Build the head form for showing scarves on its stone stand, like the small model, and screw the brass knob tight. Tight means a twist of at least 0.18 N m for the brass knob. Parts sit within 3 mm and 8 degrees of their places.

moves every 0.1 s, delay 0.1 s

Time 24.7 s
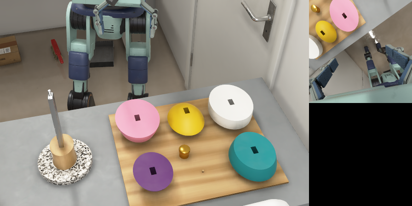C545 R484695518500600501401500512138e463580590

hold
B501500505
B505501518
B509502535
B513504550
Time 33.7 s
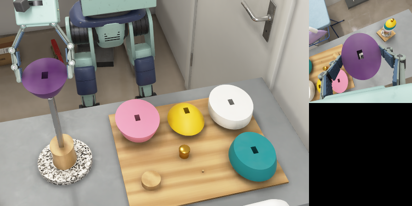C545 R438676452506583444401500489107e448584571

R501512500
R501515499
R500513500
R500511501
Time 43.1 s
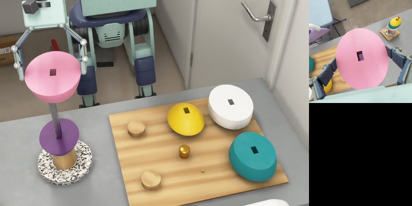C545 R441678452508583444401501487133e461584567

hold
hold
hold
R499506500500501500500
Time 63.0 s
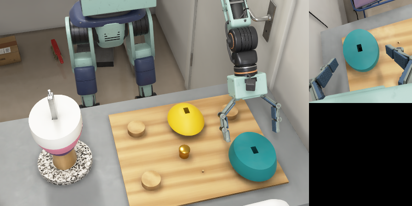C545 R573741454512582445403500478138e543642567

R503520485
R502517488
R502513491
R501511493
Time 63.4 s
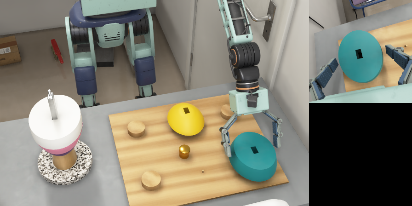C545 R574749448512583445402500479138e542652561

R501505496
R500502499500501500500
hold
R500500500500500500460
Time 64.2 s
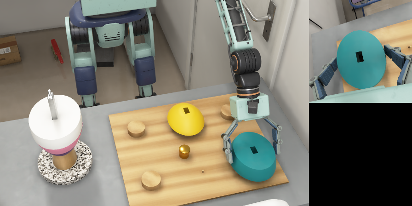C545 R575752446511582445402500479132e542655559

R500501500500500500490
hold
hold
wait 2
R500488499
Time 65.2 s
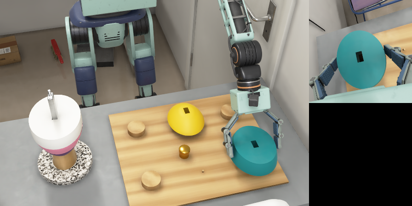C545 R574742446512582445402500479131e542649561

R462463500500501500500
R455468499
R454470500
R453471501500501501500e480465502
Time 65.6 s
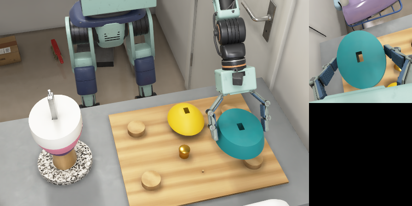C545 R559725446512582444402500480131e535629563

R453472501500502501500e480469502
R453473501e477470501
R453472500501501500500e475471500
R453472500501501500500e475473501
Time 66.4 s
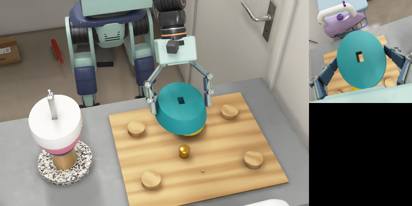C545 R518700447510582444402500483131e513602564

R452472501
R452474501500501501500e479486504
R450475501500502501500e480488503
R450479501e478489500
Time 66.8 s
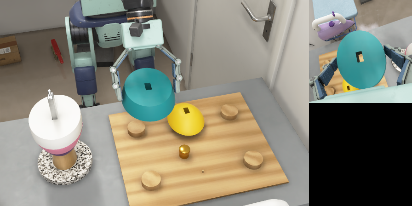C545 R497688448509582444401500483131e502594566

R447483500500501500500e477491498
R447487501500501500500
R447491501
R446495501500501500500
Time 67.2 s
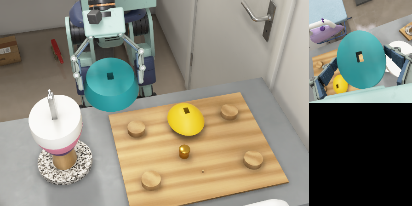C545 R474681448509583445401500485131e491590565

R447500501500501500500
R446502501e482503486
R451503501500501501500
R461503501
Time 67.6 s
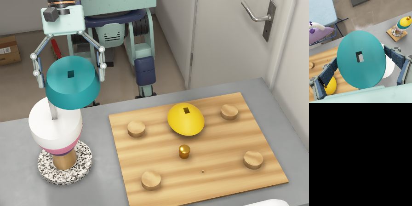C545 R450680449509583444401501486131e481589560

R472502500
R486501500500501500500
hold
hold
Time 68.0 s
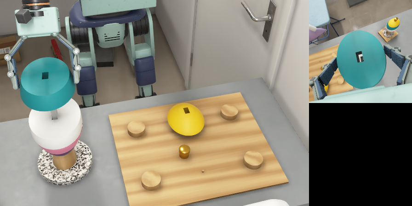C545 R437682449508583444401500487131e476591556

hold
hold
hold
R500499501
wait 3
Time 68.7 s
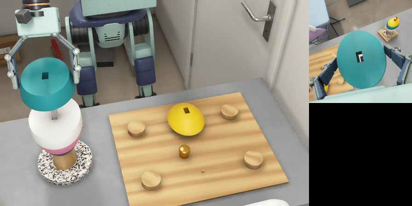C545 R438682449507583444401500487131e477591557

R500505500
R500511500
R500514500
R500513501
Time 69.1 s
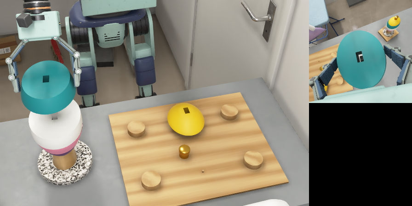C545 R437685449507583444401500487131e476591556

R500510501
R500509500
R500511500
R500515500
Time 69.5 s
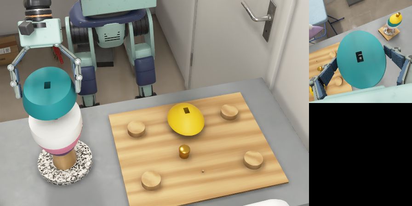C545 R438690449507583444401500487131e476592554

R500527500
R500532499e498510487
R500529499499500500500e499510487
R500522499e499508489
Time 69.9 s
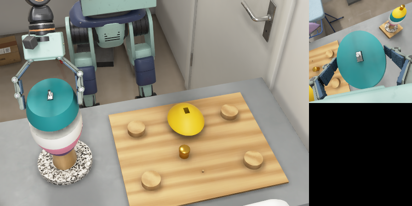C545 R438702449507583444401500487131e475595550

R500515499e498505492
R500511499
R500505499
hold
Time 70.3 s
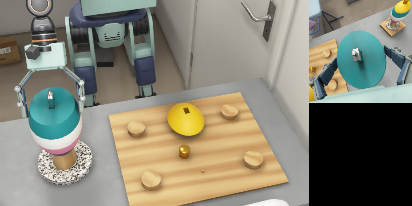C545 R437708449507582444401500488131e474598546

hold
R500500499500500500510
hold
hold
hold
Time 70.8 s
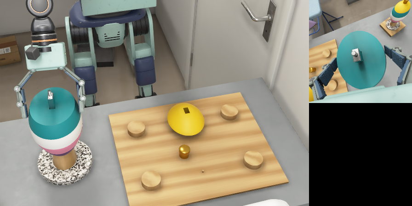C545 R437708449507582444401500488136e474598546

hold
hold
R499490507
R499478515
R499466524
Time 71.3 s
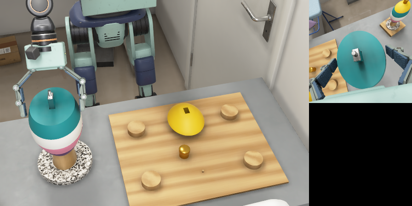C545 R437707450507583444401500487138e474597547

R503463528502500500500
R520470525504500501500
R539481519506499501500
R551493513508499502500e527496519
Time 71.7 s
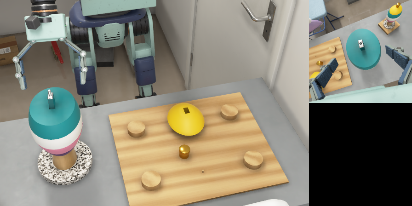C545 R441692461507583445401500488138e475587562

R554500509509499502500e531502511
R554506508509498501500e530506506
R553511510509498501500e530508503
R550517512508499502500e529510501
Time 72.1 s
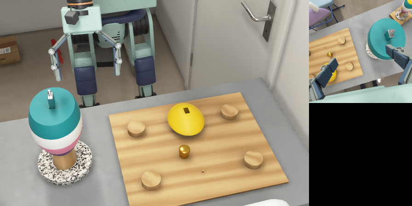C545 R464691465506590456401499485138e487587569

R548523513508499502500e529512498
R545529514509498501500e528515495
R541532514509498501500
R540535515509498501500
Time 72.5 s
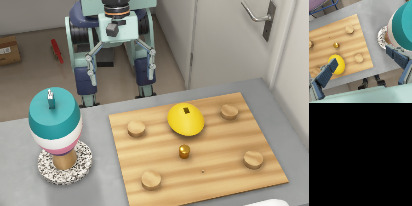C545 R484701471504595468401498483138e500592568

R539535516509498501500
R538534515508499501500
R539534515508499501500
R539534516508498501500e526525493
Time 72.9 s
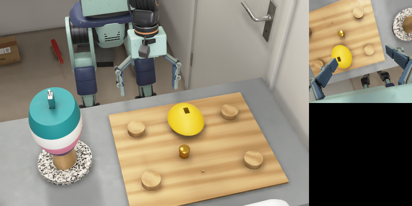C545 R502716477502598481402499481138e511601565

R538534515508498501500
R538534515508498501500
R536532514508499501500
R528525511506499501500
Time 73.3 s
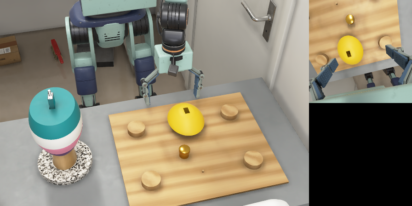C545 R519731484500600493402499478138e522612561

R519517508504499500500
R510508504
hold
hold
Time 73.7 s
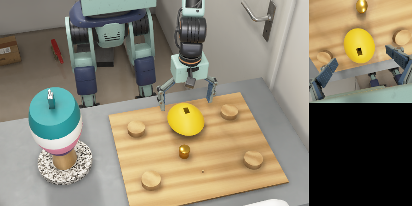C545 R528739488499600500403499477138e527619560

R499500500
R499502500500500500496
R500510500
R501520500500501500492
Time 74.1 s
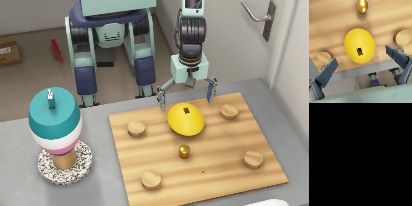C545 R528740488500600500403500478138e527619559

R501527499e507518492
R501528499
R501524500500500500500
R500517500
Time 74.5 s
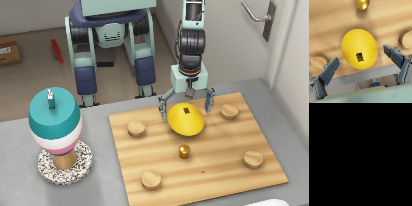C545 R529750487499600501402500478130e529626556

R500509500
hold
hold
R500499500500500500460
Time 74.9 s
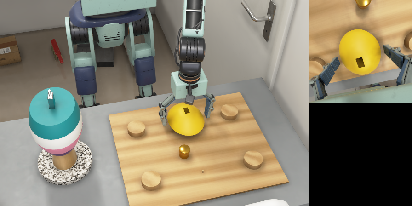C545 R529755487500600501402500478130e529629554

R500499500500500500460
R500500500500500500460
R500500500500500500460
R500500500500500500490
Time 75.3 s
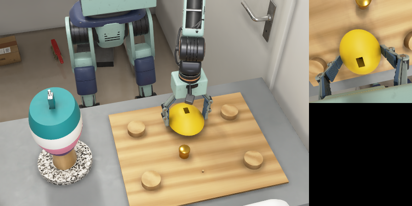C545 R529755487500600501402500479114e529628554

R500501500500500500490
R500501500500500500490
hold
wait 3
R500489500
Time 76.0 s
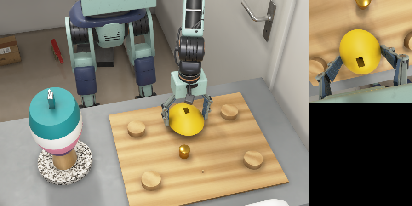C545 R529755487500600501402500479113e529628554

R499475500
R496462499
R492454497e492477512
R484453493500501500500
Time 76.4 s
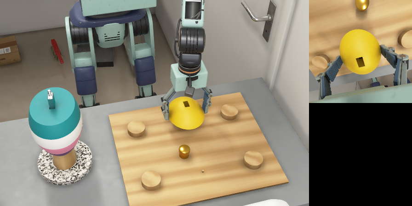C545 R528745487500600500402500478113e527622557

R476457490
R469459487500502501500
R466462486
R466463486501501500500e483487495
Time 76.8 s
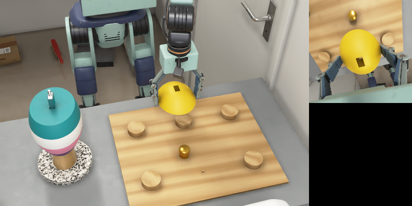C545 R518725483500600500402500480113e521612560

R466464486501502500500
R466463485
R466463486500501500500
R465462486499502500500
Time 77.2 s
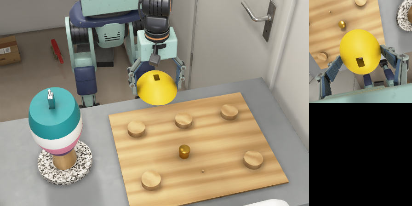C545 R504709477500600501402500482113e513606558

R465464487
R465466486500501501500e485497490
R463469484500501501500
R460473483500502500500
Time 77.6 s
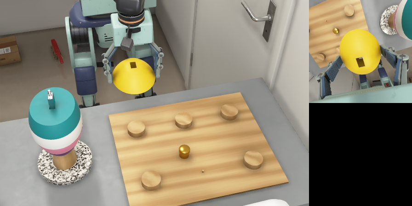C545 R488693471500600500401500484113e504602555

R456477482500502500500
R454483482
R454489481500501500500
R454495481e477514475
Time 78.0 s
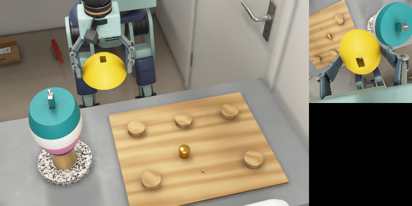C545 R469683464500600501401500486113e494603547

R452499480
R454503481499501500500
R456504482
R467503486
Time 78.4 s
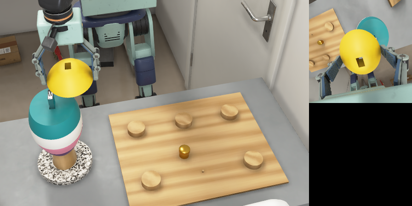C545 R448682455500600501401501487113e482610536

R477502491500501501500
R489501495
hold
hold
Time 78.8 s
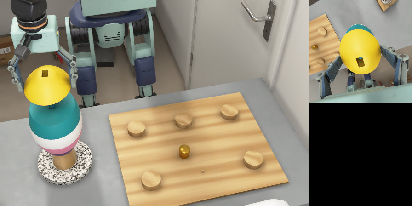C545 R437683451500600501401500489113e474615530

hold
R500505500500499500500
R501511499
R501514499
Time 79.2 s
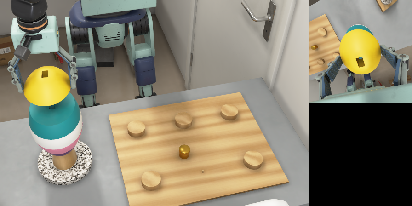C545 R437684451500600501401500488113e474615530

R501514500
R500512500
R500510500
R500509500e504504498
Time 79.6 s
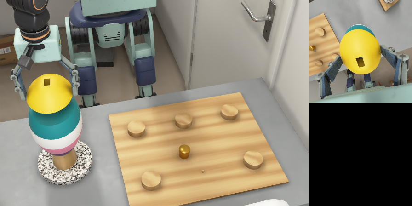C545 R438690450500600501401500488113e475616530

R500510500
R500513500
R500516500
R500513500
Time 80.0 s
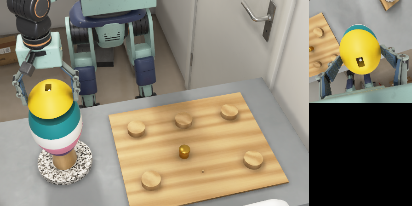C545 R438695451500600501401500488113e476618529

R500509500
R500505500
hold
hold
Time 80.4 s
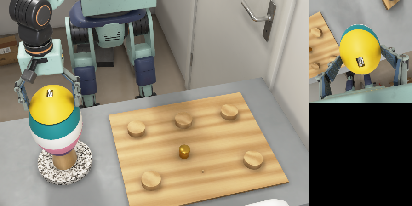C545 R438699451500600501401500488113e477619528

R500501500500500500515
hold
hold
hold
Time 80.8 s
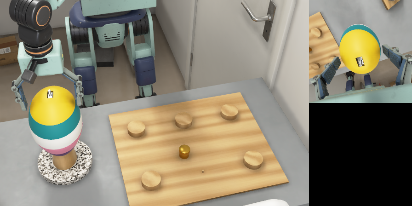C545 R438700451500600501401500488129e477619528

hold
hold
R500489500500500500503
R500475500500500500507
R501462500
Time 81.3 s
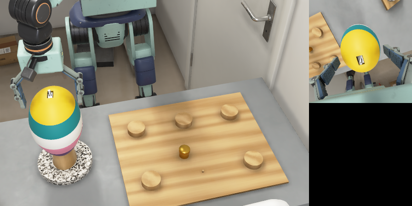C545 R438696450500600500401500488128e476618529

R504457501500500500509
R519462503e506491507
R535474505
R547488506
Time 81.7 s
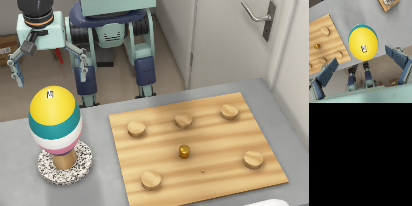C545 R443680451500600500401500488138e476614532

R549497506
R550504506
R550509506501500500491
R548517505e527502509
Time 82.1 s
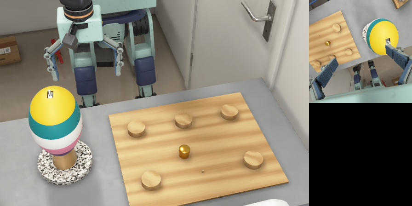C545 R465679454500600500401500488137e487610538

R545524503500499500484e527506507
R540530502e523508505
R538535502500500499486e521510503
R534538501
